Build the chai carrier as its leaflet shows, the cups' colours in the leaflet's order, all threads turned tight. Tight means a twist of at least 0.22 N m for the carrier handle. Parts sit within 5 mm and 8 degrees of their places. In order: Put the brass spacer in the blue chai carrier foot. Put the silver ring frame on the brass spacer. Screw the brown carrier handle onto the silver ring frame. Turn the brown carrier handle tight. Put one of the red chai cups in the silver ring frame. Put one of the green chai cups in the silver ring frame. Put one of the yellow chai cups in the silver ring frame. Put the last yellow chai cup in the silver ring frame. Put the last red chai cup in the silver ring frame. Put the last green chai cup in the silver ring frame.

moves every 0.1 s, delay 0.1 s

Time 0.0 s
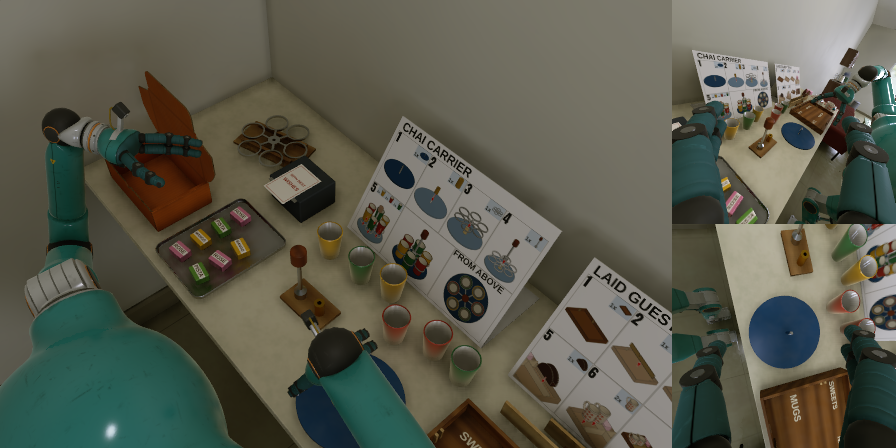C549 R504736377499591542582477552126t500425646i512574647m488574647e536677284 L431706463595510470475469408126t500575645i512426647m488426647e363770459

hold
R500498500 L500498500
R500493500e496490498 L500493500e498493500
R500486500e493480497 L499486499e498486498
R499480500e492473497 L499481499e498481498
R499476500500500499500e491472496 L499477500501500499500e498477500
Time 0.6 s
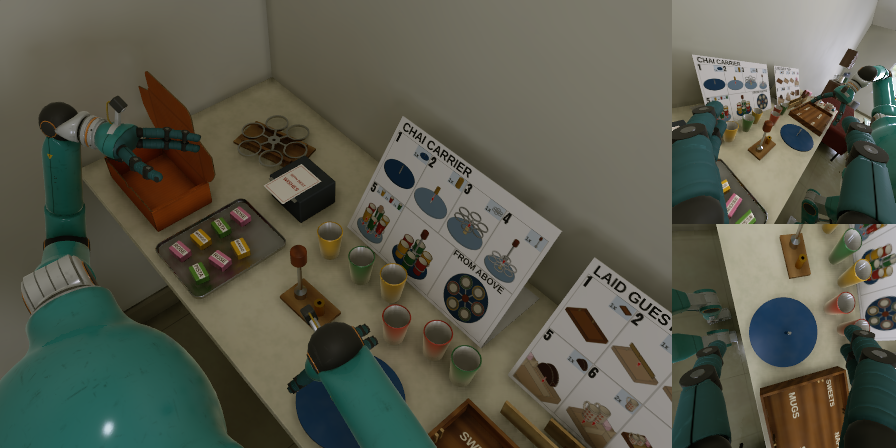C549 R504729377499591542582477552126t500425646i512574647m488574647e533670283 L431700463595510470475470408126t500575645i512426647m488426647e362764459

R500475500501500499500e491473496 L500475500e498476501
R500476499e491473496 L500475499e498476500
R500478499e491471497 L499477499e499477499
R500479500e491471498 L499479500e499478497
R499477500e490470497 L499477500e499477498
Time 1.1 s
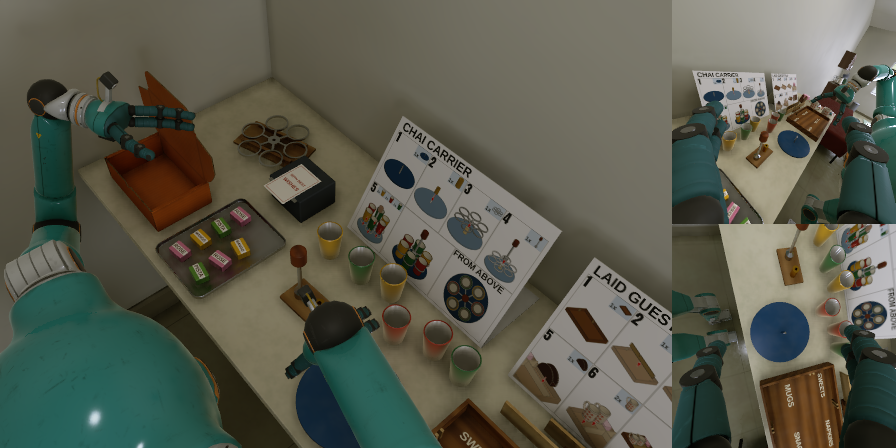C549 R504717377500590543582476552126t500425646i512574647m488574647e529658281 L430688462595510470474471408126t500575645i512426647m488426647e362753459

R499479500e489470497 L500478500e499478497
R500480500e489470497 L500480500e499479496
R500480499500500499500e488470497 L499480500501500499500e499480495
R500480499501500499500e487470497 L499480500e498479494
R500480500e486468498 L499481499e498479494
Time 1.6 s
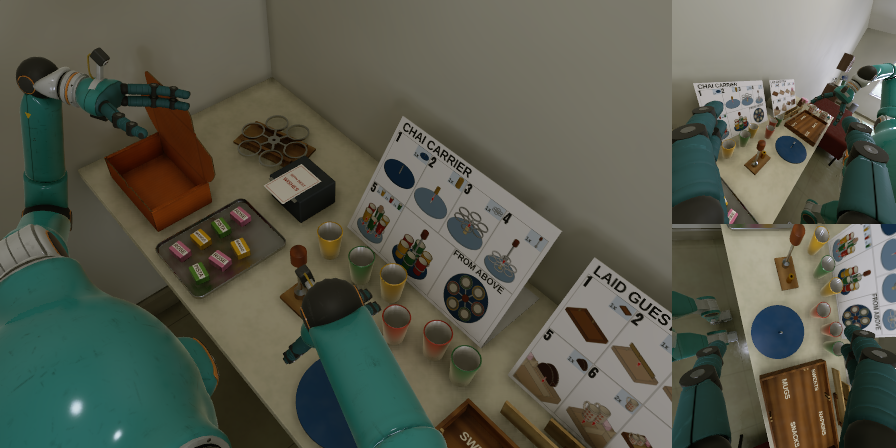C549 R504705377500590543582475552126t500425646i512574647m488574647e523641280 L430676462595509470474472408126t500575645i512426647m488426647e361741457

R500481500e485468499 L499481499e498479493
R500482500e485468500 L500482501e497478493
R500484500e484468502 L501484502499499501500e495478491
R501489500499500501500e482468505 L502490502e494481488
R502496501499500502500e488478507 L502497502499500502500e493488490
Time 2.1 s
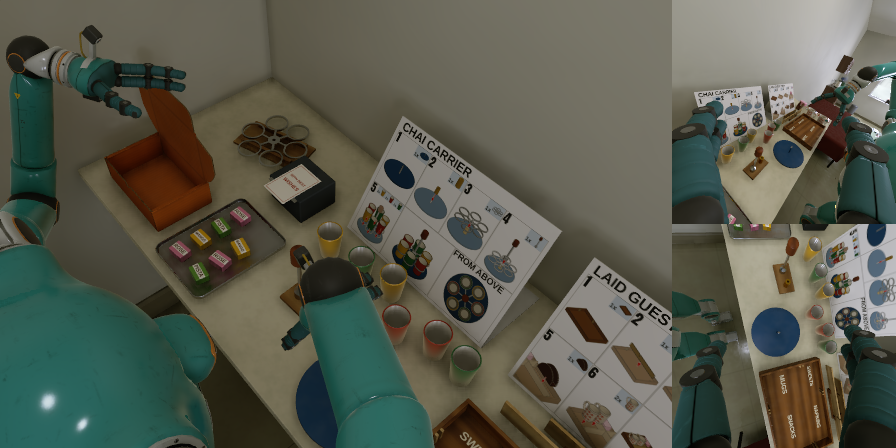C549 R503695377500590544582475552126t500425646i512574647m488574647e515623280 L430666462595509471474471408126t500575645i512426647m488426647e360729453

R502503502499500501500e497493506 L503503503e494495495
L503504502499500501500
R500499500500500500500
R499496499
L498497499
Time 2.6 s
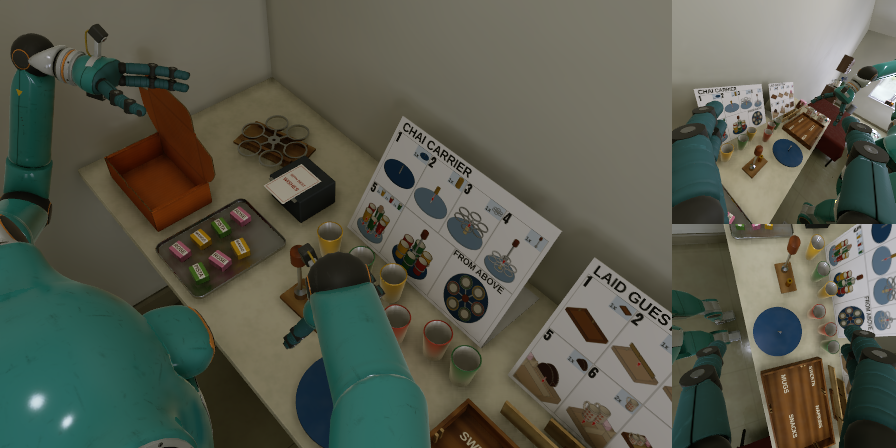C549 R504696377498591542582477552126t500425646i512574647m488574647e512618282 L431667463595511470474469408126t500575645i512426647m488426647e357726450

R500498499500501500500 L500499499
R502499495500502500500 L506500498500501502500
R505499488500504500500e506510484 L513502494499503506500
R508499478500506500500e509518473 L524504489498505511500
R511500470500509500500 L534508484498506515500
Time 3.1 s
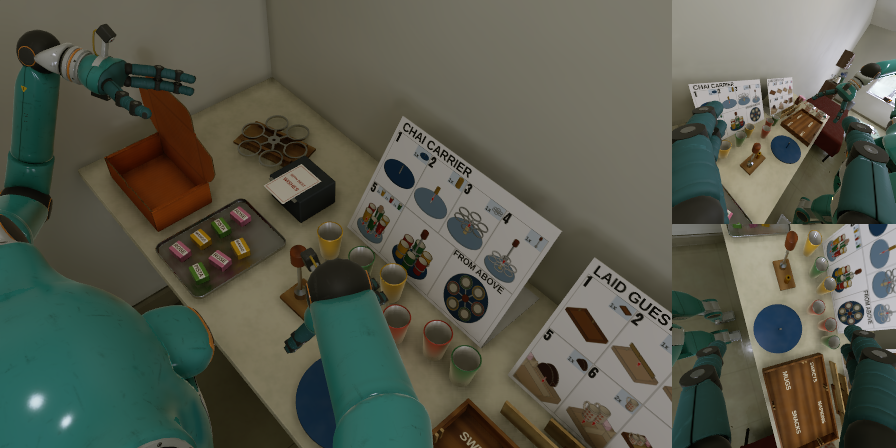C549 R506696373500591542585478548126t500425646i512574647m488574647e513620279 L435668461593516467474466410126t500575645i512426647m488426647e358724452

R510499467500510499500 L540513479499506520500
R507499470500509499500 L542519476500504525500
R505500479500507500500 L539526476502500528500e519462521
R503500488500504500500 L535532479504496529500
R501500495 L529537486506491529500
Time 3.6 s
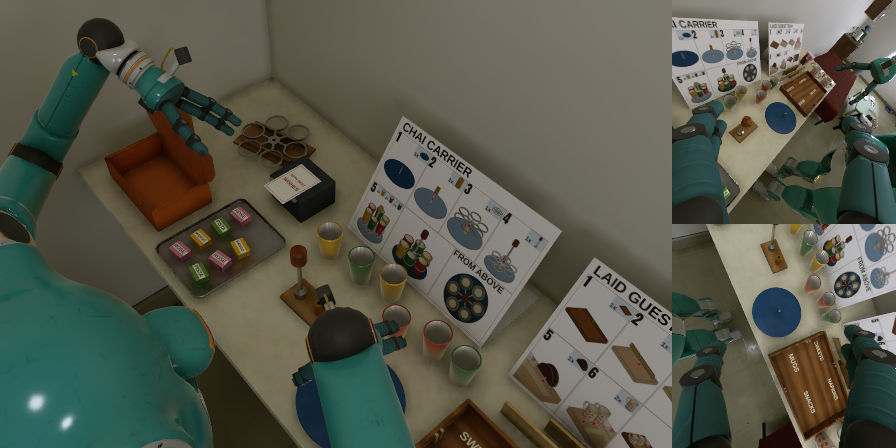C549 R510696359507590542591477534126t500425646i512574647m488574647e517633261 L457679449575555462486457411126t500575645i512426647m488426647e365707463

L522540493508486528500
L514539501510482526500
L507538508511479523500
L501537515512476520500
L496533521512475516500e510486503
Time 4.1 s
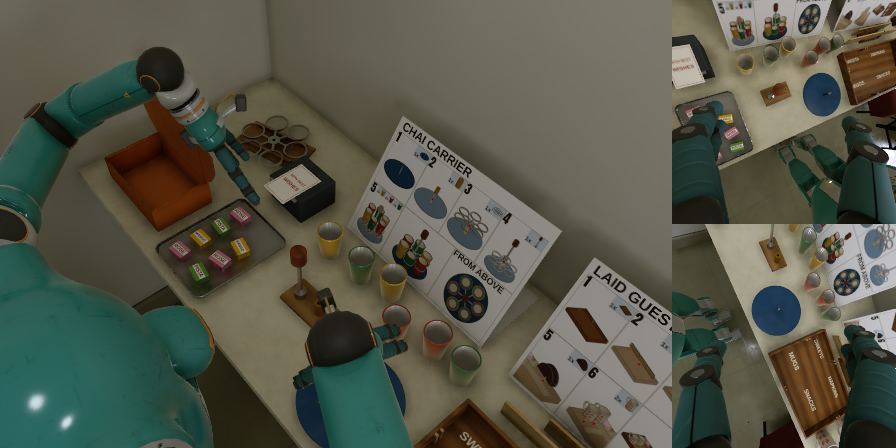C549 R510696358507591542591477534126t500425646i512574647m488574647e517635260 L465702450545589494533477409126t500575645i512426647m488426647e376691469

L492526522510476512500e503485502
L490520520508480509500e499484502
L492512514506486505500e498487501
L495507508503492503500e498492501
L498502503502497501500
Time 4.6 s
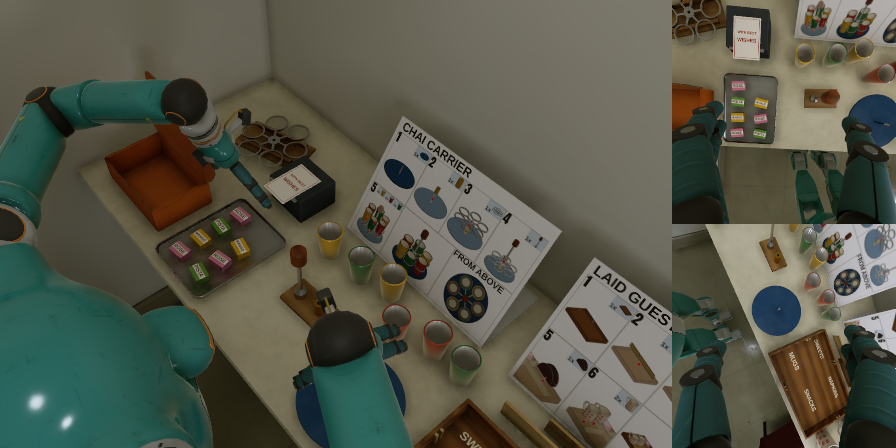C549 R510696358507591542591477534126t500425646i512574647m488574647e517635260 L460714460525594521566499425126t500575645i512426647m488426647e378683470

hold
L499499500500500500500
hold
B500501499
B500503493
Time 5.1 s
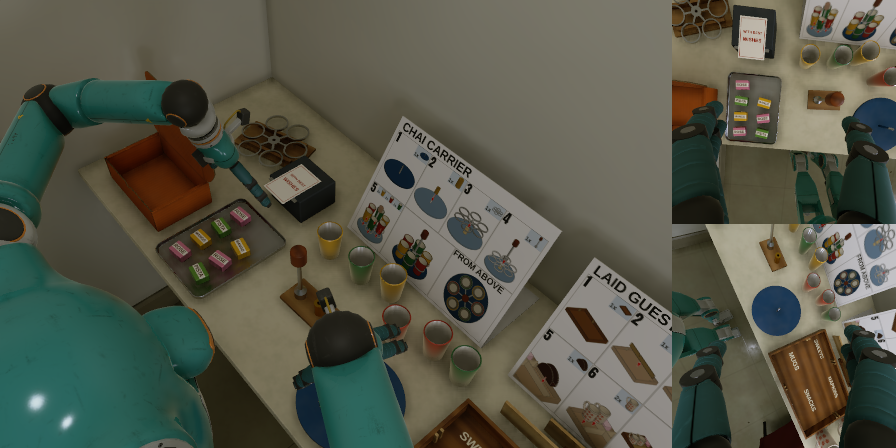C549 R510696358507591542591477534126t500425646i512574647m488574647e517635260 L460714461524594523568500426126t500575645i512426647m488426647e378682471

B500507483
L500500500 B499512472
B499517462
B499521453
B499525445
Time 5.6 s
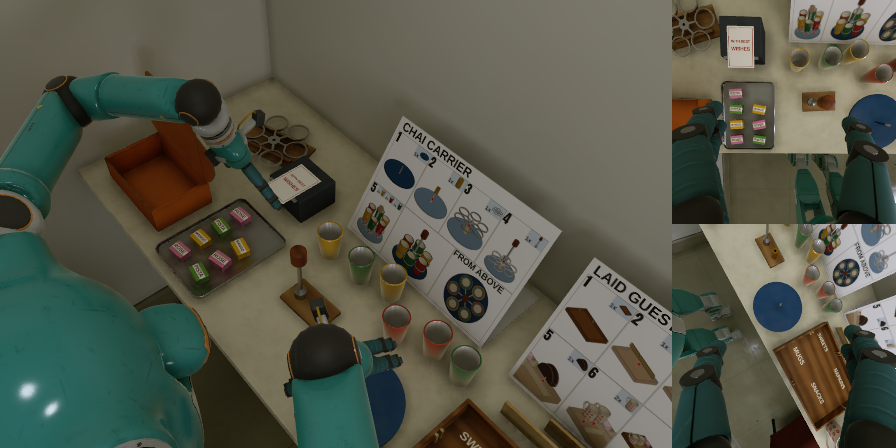C549 R506696352512590541595477523126t500425646i512574647m488574647e501635254 L469714460527594520558500419126t500575645i512426647m488426647e389682480

B500528437
B500530431
B500532427
B500533425
B500534423
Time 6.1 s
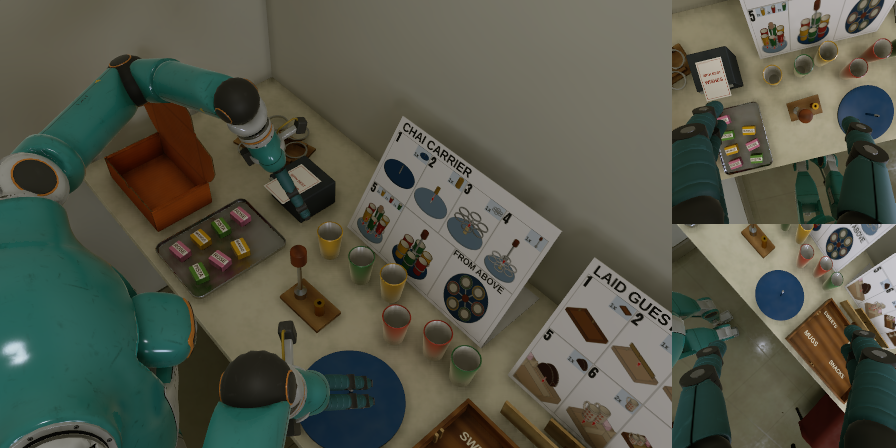C549 R496696343522590537597477500126t500425646i512574647m488574647e472635248 L485714456530594513537500407126t500575645i512426647m488426647e409682493

B500534422
B500534424
B500532427
B500530431
B500528437
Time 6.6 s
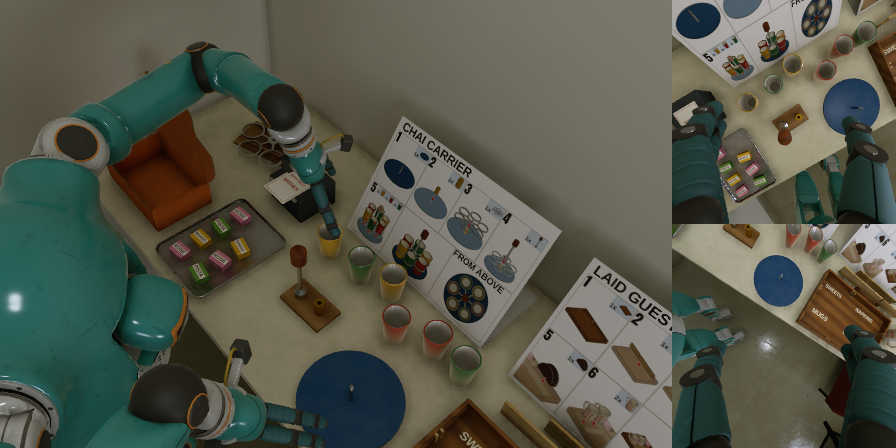C549 R481695335531590529593477472126t500425646i512574647m488574647e431635251 L504714447533594503509500400126t500575645i512426647m488426647e442682504

B499525444
B499521452
B499517461
B500513471
B500508481
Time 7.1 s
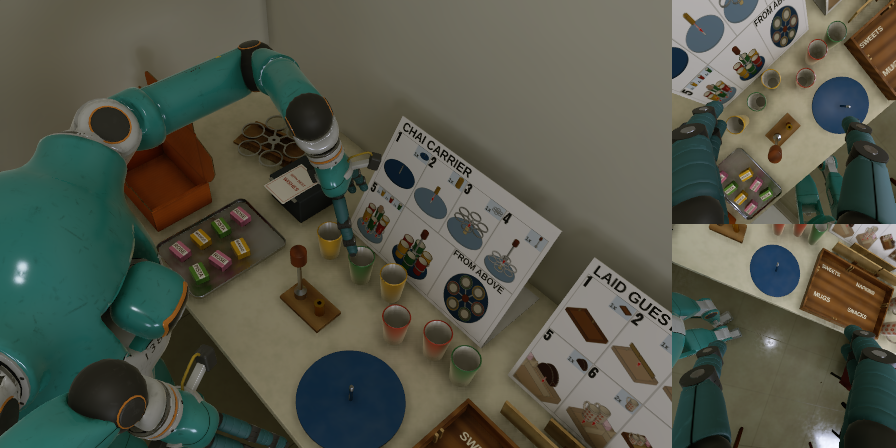C549 R470695332536590522586477454126t500425646i512574647m488574647e401635262 L514714437533594497489500401126t500575645i512426647m488426647e468682505

B500503491
hold
hold
hold
hold
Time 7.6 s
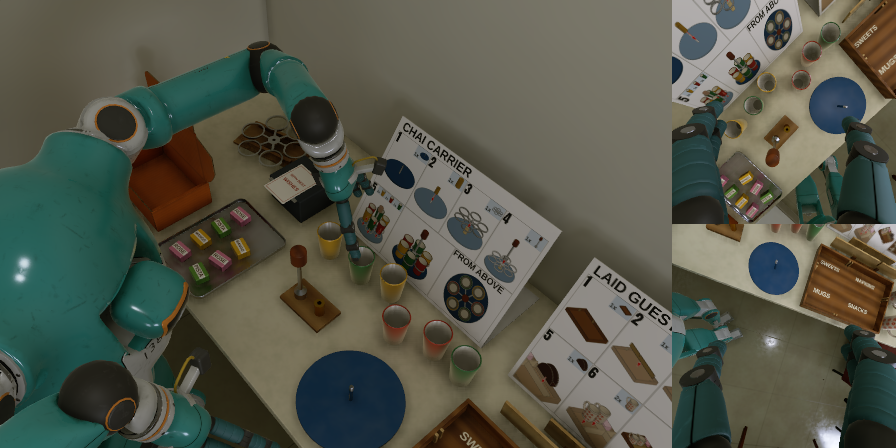C549 R469696331537591521585477453126t500425646i512574647m488574647e399635263 L515714436533594496488500401126t500575645i512426647m488426647e470682505

L500500500500501500500t500497500i500503500m500503500
L499502498501502501500t500489500i500511500m500511500
L499511497501504502500t500488500i500512500m500512500
L500523497501505503500t500489500i500511500m500511500
L500536497502507506500t500492500i500511500m500511500
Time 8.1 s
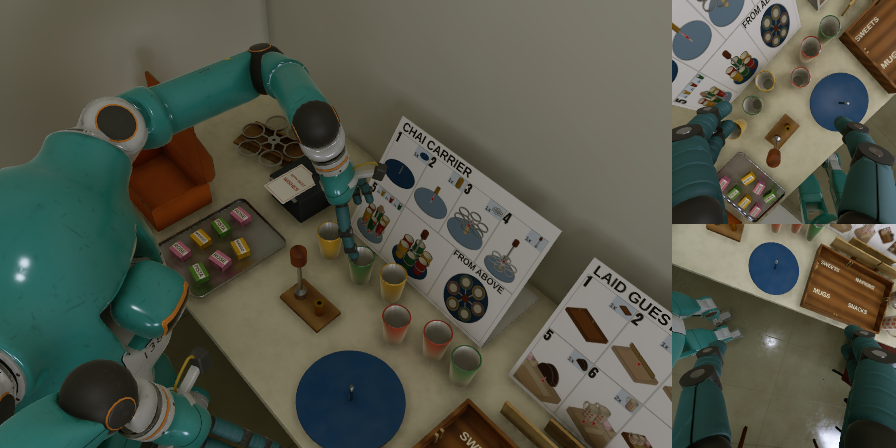C549 R470696331537591521585477453126t500425646i512574647m488574647e399635263 L515719435530595496482501402108t500563646i512438647m488438647e470685504

L499543496503508508500t500494500i500511500m500511500
L496547495502508510500t500495500i500511500m500511500
L493548496502507510500t500494500i500511500m500511500
L489548497502505511500t500493500i500511500m500511500
L484547498502504511500t500492500i500511500m500511500
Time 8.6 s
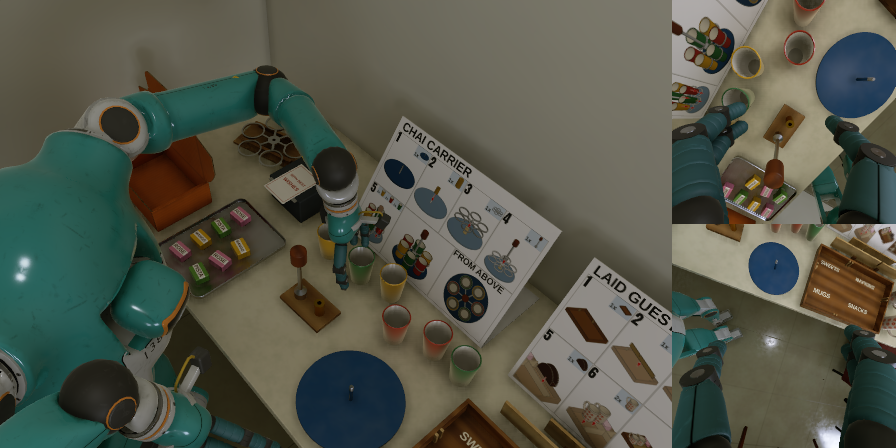C549 R470696331537591521585477453126t500425646i512574647m488574647e399635263 L511745433511599497469501405083t500554646i512454647m488454647e471696501

L478543498502502509500t500492500i500511500m500511500
L473539500502499506500t500491500i500512500m500512500
L474533501501498503500t500491500i500505500m500505500
L480527501500498502500t500491500i500505500m500505500
L488519501t500490500
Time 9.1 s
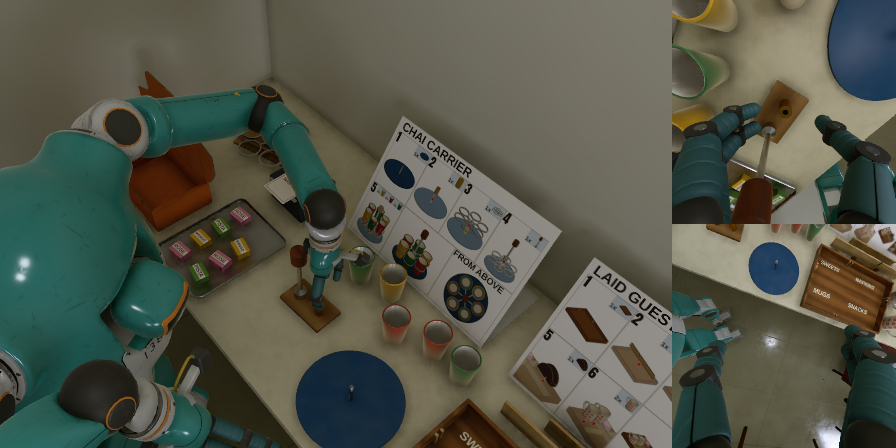C549 R469695331537591521585477453126t500425646i512574647m488574647e399635263 L499764433500600500469500405059t500542646i512466647m488466647e467705501

L495513501500499500500t500498499i500504499m500504499
L499506500t500490498i500510498m500510498
L500502500t500498500i500501500m500501500
Lt500490498i500506499m500506499
Lt500499501i500496501m500496501
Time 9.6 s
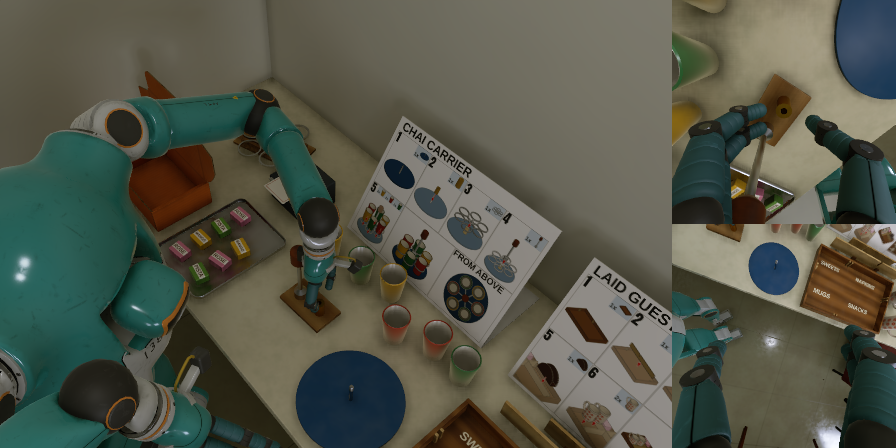C549 R470695331537591521585477453126t500425646i512574647m488574647e399635263 L497769433500600500470500405043t500532645i512472646m488472646e465708502

L500501500t500497500i500503500m500503500
L500505499t500497501
L500510498501500500500t500496500
L500517498
L500523499t500491498i500507499m500507499
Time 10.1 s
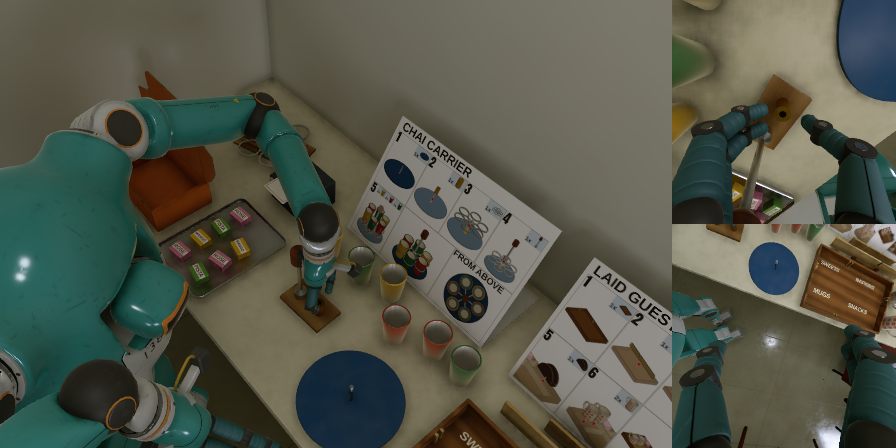C549 R470696331537591521585477453126t500425646i512574647m488574647e399635263 L497773432500600501470501405035t500527645i512475646m488475646e465710500

L500520500t500497500i500502500m500502500
L500513500500499500500t500493498i500505499m500505499
L500506500t500503501i500497501m500497501
L500502500500500500500
hold
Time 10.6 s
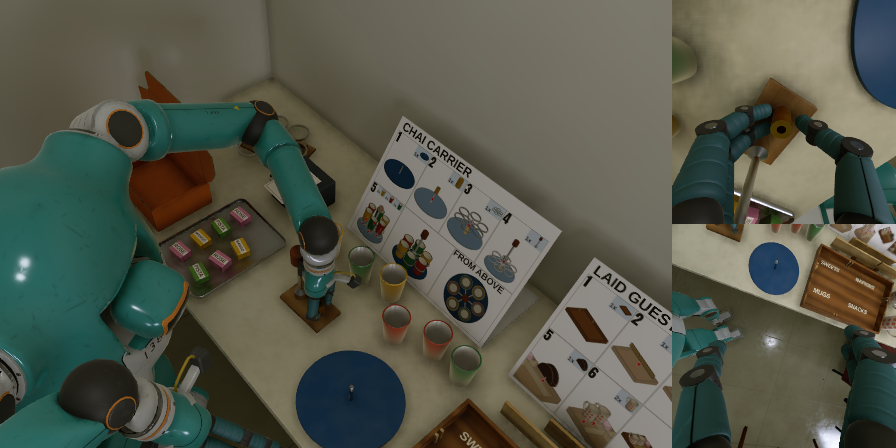C549 R470696331537591521585477453126t500425646i512574647m488574647e399635263 L497780432500600501471500404027t500522644i512478646m488478646e464713499

hold
Lt500496500i500504500m500504500
Li500505500m500505500
Lt500495500i500505500m500505500
Lt500496500i500505500m500505500
Lt500496500i500505500m500505500
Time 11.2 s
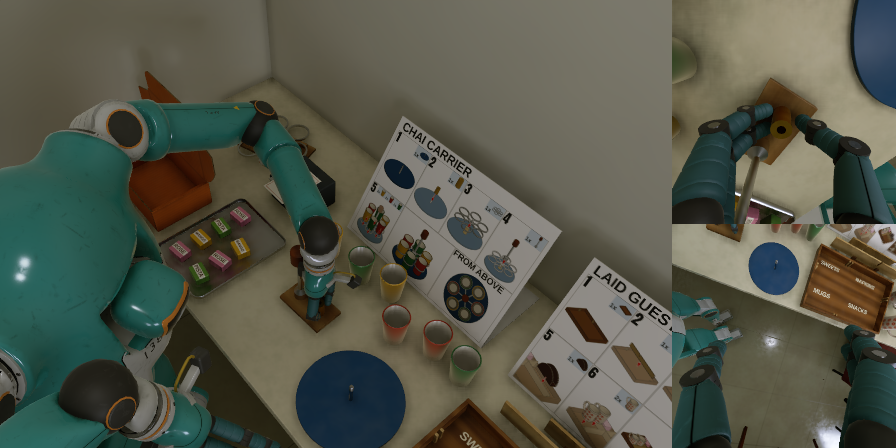C549 R470696331537591521585477453126t500425646i512574647m488574647e399635263 L497780432500600501470500405022t500520645i512481647m488481647e464713499

Lt500496500i500505500m500505500
Lt500496500i500505500m500505500
Lt500496500i500505500m500506500
Lt500501500i500505500m500501500
Lt500499500i500501500m500502500
